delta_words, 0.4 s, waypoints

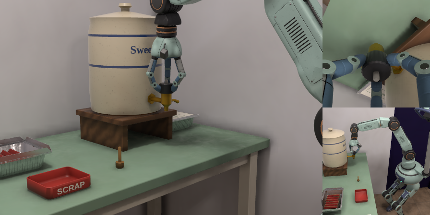R 16 183 1306, 0 99 13, -82 -7 57, 35, tips 0 -25 146, 22 13 146, -22 14 146. Base. Camera 1202, 0 19 98, 100 0 0

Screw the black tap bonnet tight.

R right 0 cw 40 close 15t500521491i473484484m526484484 B500500500
